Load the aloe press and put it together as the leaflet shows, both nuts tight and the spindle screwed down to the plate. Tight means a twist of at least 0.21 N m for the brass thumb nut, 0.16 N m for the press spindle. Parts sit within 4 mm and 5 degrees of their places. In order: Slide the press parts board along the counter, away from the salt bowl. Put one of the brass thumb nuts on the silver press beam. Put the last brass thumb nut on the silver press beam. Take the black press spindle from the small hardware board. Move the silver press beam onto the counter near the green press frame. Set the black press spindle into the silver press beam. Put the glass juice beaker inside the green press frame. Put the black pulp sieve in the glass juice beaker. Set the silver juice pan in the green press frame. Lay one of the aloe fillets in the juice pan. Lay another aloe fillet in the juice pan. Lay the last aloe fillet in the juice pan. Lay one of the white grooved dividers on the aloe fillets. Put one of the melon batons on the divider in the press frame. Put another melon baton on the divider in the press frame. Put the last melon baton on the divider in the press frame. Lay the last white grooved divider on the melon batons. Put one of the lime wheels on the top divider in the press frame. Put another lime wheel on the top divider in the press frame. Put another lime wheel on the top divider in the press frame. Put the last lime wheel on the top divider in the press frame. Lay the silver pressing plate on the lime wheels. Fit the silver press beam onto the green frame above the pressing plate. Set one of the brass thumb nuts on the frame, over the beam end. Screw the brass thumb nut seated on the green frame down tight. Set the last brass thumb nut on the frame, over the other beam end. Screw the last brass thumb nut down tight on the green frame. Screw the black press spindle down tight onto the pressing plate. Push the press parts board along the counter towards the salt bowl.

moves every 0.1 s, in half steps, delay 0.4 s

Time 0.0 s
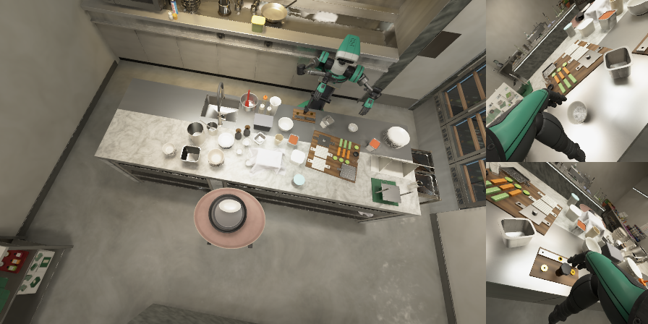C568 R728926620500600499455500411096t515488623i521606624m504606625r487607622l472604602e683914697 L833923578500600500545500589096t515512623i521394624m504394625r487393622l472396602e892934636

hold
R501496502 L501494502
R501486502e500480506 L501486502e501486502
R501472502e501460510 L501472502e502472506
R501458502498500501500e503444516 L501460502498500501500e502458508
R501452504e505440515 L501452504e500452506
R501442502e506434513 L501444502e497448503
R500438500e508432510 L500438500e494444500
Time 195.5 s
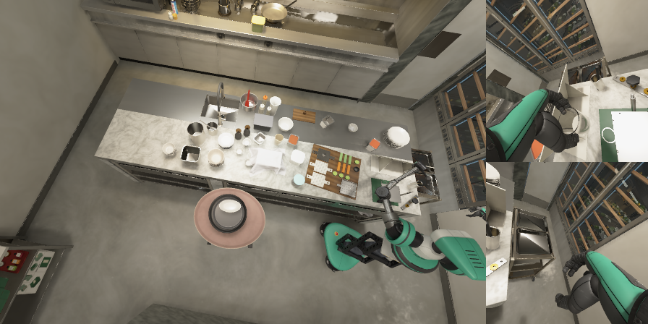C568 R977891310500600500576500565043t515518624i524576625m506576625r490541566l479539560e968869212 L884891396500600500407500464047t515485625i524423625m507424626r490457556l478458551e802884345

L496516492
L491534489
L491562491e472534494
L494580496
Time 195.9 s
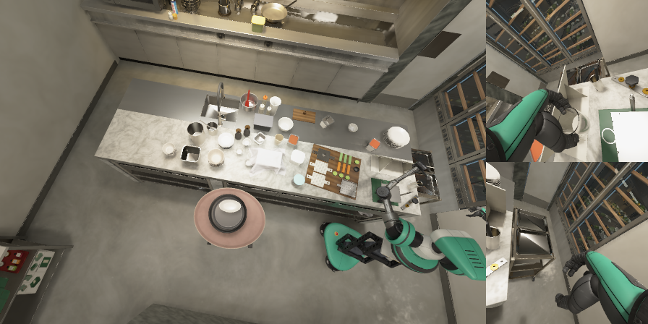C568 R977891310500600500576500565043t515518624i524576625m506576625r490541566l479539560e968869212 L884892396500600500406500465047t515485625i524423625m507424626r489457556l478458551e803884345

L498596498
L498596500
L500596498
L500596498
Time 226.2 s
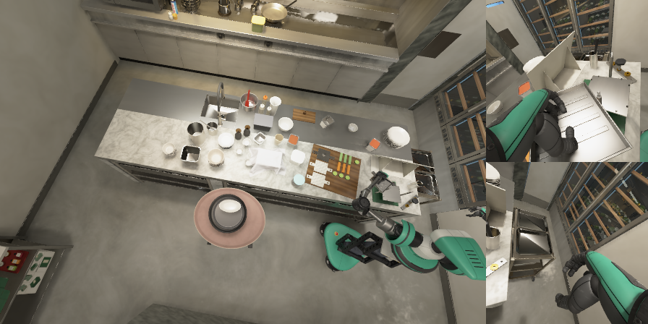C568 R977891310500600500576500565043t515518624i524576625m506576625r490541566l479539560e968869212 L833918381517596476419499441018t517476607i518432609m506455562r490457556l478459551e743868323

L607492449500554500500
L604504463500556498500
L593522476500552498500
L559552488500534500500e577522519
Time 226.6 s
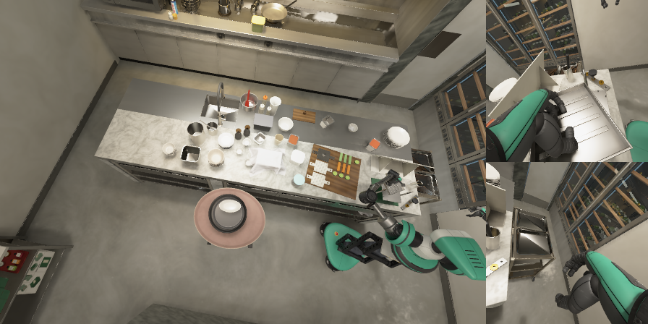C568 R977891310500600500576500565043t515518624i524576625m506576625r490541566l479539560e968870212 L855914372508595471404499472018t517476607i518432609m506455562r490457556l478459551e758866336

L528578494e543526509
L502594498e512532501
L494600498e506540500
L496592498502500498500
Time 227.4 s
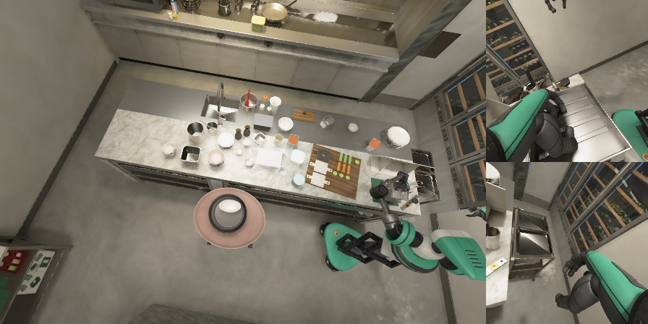C568 R977891310500600500576500565043t515518624i524576625m506576625r490541566l479539560e968870212 L879933363495595470401499516018t517476607i518432609m506455562r490457556l478459551e785874346

hold
hold
hold
hold
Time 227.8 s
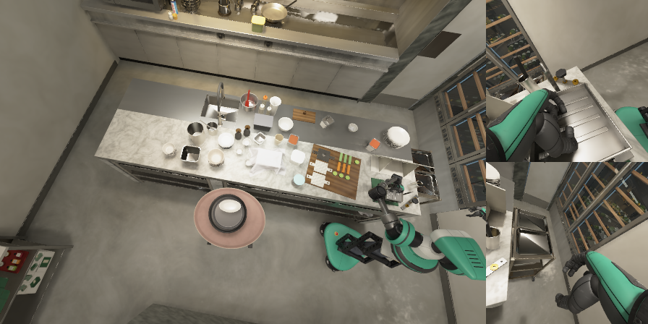C568 R978891310500600500576500565043t515518624i524576625m506576625r490541566l479539560e968870212 L879948364495596471401500516018t517476607i518432609m506455562r490457556l478459551e787881345

hold
L506500502494496502500
L512504503488494505500
L516506503484494505500t502489495
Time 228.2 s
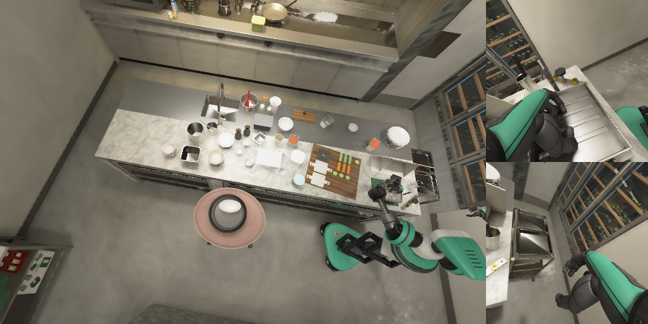C568 R977891310500600500576500565043t515518624i524576625m506576625r490541566l479539560e968870212 L878949363495596471401500516018t517476607i518432609m506455562r490457556l478459551e787882345

L516504501486494505500
L510502499
hold
hold
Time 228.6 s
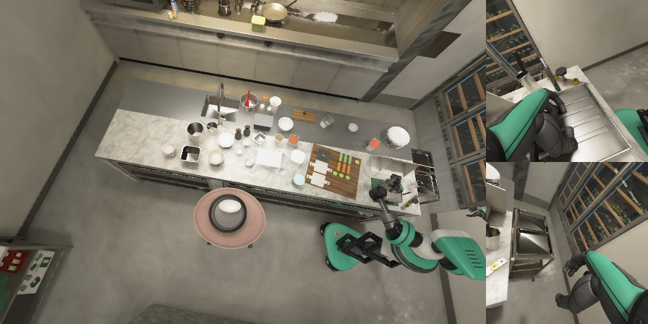C568 R977891310500600500576500565043t515518624i524576625m506576625r490541566l479539560e968870212 L880950364494594466401499513018t517476607i518432609m506455562r490457556l478459551e790883345

hold
hold
hold
L504502506498506500500
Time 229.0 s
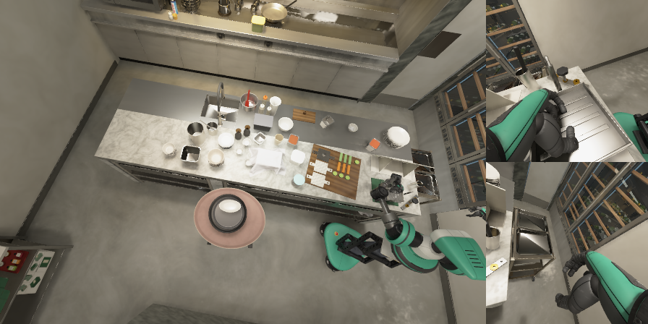C568 R978891310500600500576500565043t515518624i524576625m506576625r490541566l479539560e968870212 L882951364493592461401497511018t519476607i518432609m506455562r490457556l478459551e793884345

L509506509498512498500
L513510511496516496500
L513510511496516496500
L513512511496516496500
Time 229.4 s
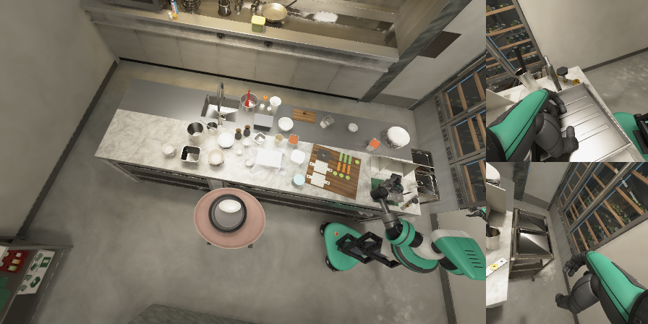C568 R977891310500600500576500565043t515518624i524576625m506576625r490541566l479539560e968870212 L882951364493592461401497512018t519476607i518432609m506455562r490457556l478459551e793884345

L511516509498514498500
L511520509498512498500t497488494i501510496
L510524507498508498500
L508528507500504500500t495488496i501510496
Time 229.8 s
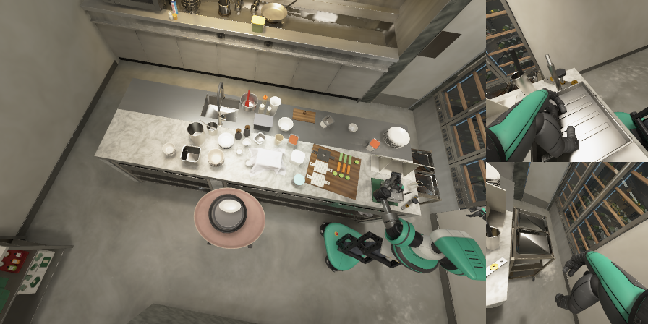C568 R977891310500600500576500565043t515518624i524576625m506576625r490541566l479539560e968870212 L884952366491591459402501522018t520476607i518433608m506455562r490457556l478459551e801887345

L508534505
hold
hold
hold
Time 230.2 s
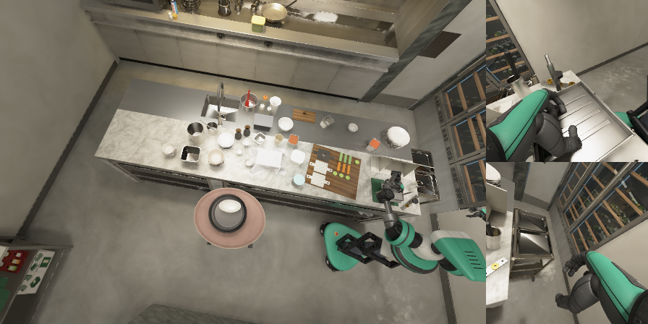C568 R976890309500600500576500565043t515518624i524576625m506576625r490541566l479539560e968870212 L884953367491591459404504529018t524477607i518434607m506455562r490457556l478459551e810889343

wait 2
L504504502e494492504
L500480502e479480509
L502476502e482482507
Lt499488494i502510495e492492503
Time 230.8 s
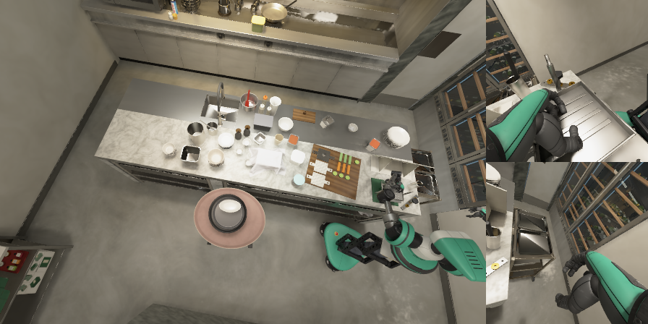C568 R976890308500600500576500565043t515518624i524576625m506576625r490541566l479539560e968870212 L885953367491591459405504530018t525478607i518434607m506455562r490457556l478459551e811890343

hold
hold
hold
hold
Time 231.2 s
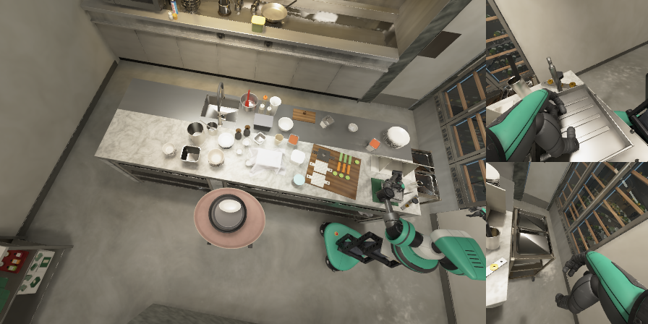C568 R978891310500600500576500565043t515518624i524576625m506576625r490541566l479539560e968869212 L885951368490591459405502530018t518477608i517433608m506455562r490457556l478459551e808887344

hold
L494498498496496500500t502488495
L486496493494490502500
L481498491492486503500
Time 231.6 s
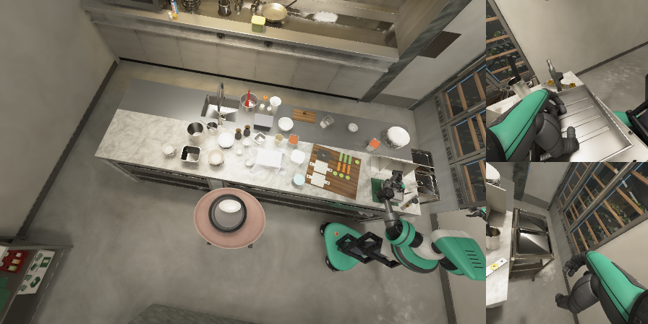C568 R977891309500600500576500565043t515518624i524576625m506576625r490541566l479539560e968869212 L885950367490591459405503530018t519477608i517433608m506455562r490457556l478459551e808887344

L479496491492486502500
L479498491492488503500
L484496493494488502500
L490498497
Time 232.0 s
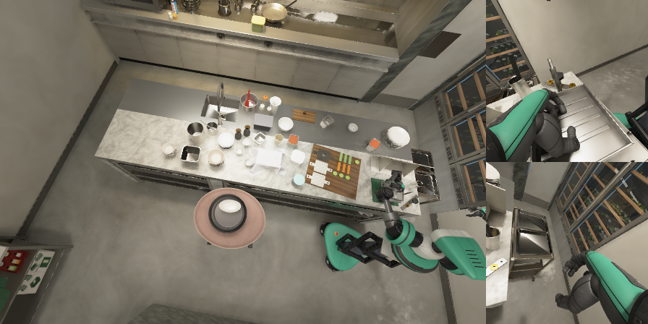C568 R978891310500600500576500565043t515518624i524576625m506576625r490541566l479539560e968869212 L884950367491590457404503527018t521477608i517433608m506455562r490457556l478459551e805887344

hold
L500498498498500500500
hold
hold
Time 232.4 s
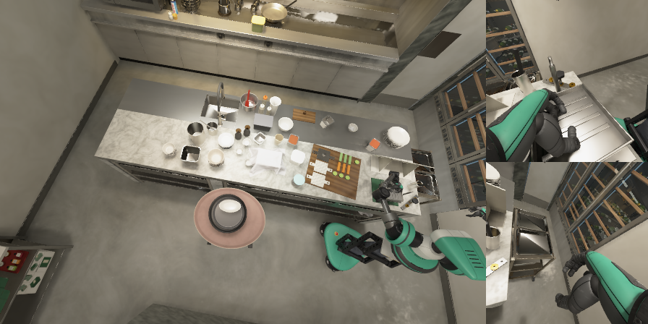C568 R977891310500600500576500565043t515518624i524576625m506576625r490541566l479539560e968869212 L880950365493587452402502518018t521477608i517433608m506455562r490457556l478459551e798887345

L500496500
hold
hold
L498498500502504498500
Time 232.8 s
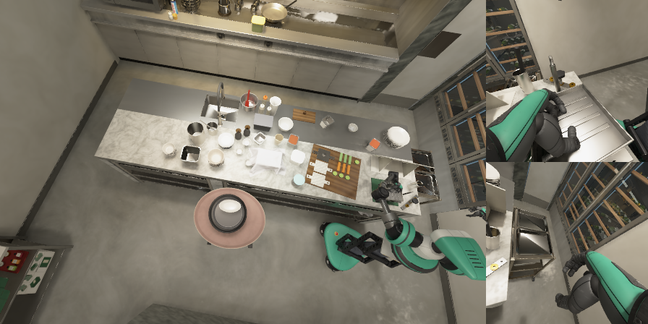C568 R977891310500600500576500565043t515518624i524576625m506576625r490541566l479539560e968869212 L879950365493587451401502517018t521477608i517433608m506455562r490457556l478459551e798887345

L498500500502508496500t501488495
L498500500502510496500
L498500498502510496500
hold
hold
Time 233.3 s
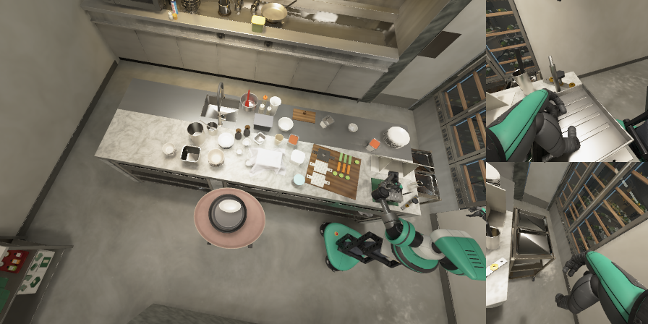C568 R977891310500600500576500565043t515518624i524576625m506576625r490541566l479539560e968869212 L879950365493587451402503518018t521477608i517433608m506455562r490457556l478459551e798887345

hold
hold
hold
L500502500500502500500
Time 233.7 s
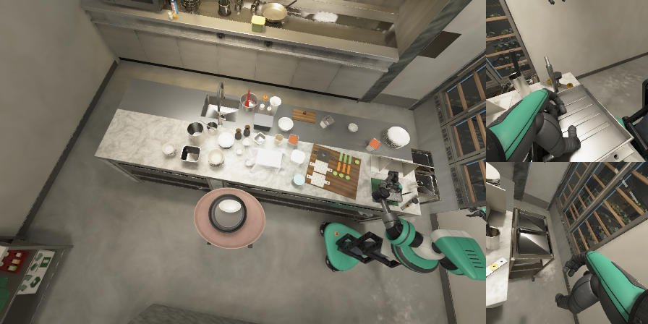C568 R977891310500600500576500565043t515518624i524576625m506576625r490541566l479539560e968869212 L879951365493588452403505523018t522477608i517433608m506455562r490457556l478459551e799888344

L502506500500506500500
L502512500
L502512500
L498510500
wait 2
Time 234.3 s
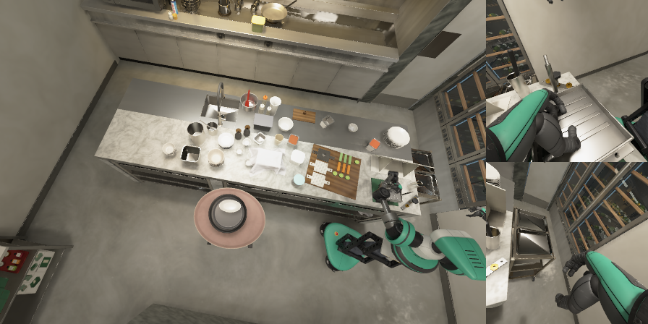C568 R977891310500600500576500565043t515518624i524576625m506576625r490541566l479539560e968869212 L879952365492588452403505525018t522477608i517433608m506455562r490457556l478459551e800889344

hold
hold
hold
hold
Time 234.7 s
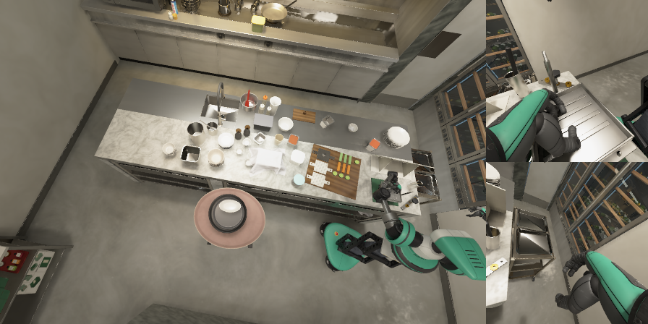C568 R977891310500600500576500565043t515518624i524576625m506576625r490541566l479539560e968869212 L879954365492588452404505526018t522477608i517433608m506455562r490457556l478459551e802890344

L500496498
hold
hold
L500498498
hold
hold
L500500498
L500502498
L500504498
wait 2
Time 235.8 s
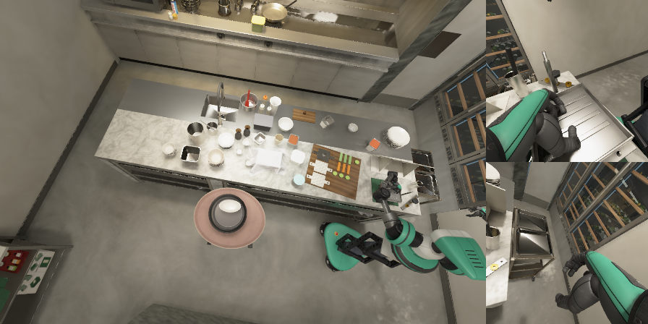C568 R977891310500600500576500565043t515518624i524576625m506576625r490541566l479539560e968869212 L879954365492588453404505526018t522477608i517433608m506455562r490457556l478459551e801890344

L500504496
hold
hold
hold
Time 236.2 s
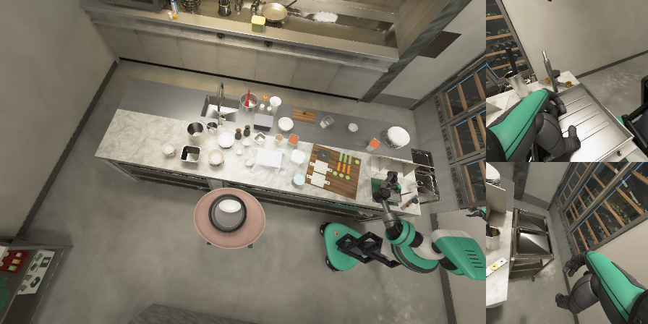C568 R977891310500600500576500565043t515518624i524576625m506576625r490541566l479539560e968869212 L879954365492588453404505526018t522477608i517433608m506455562r490457556l478459551e802890344

L500502500
L500500502
L500502502
L500502502
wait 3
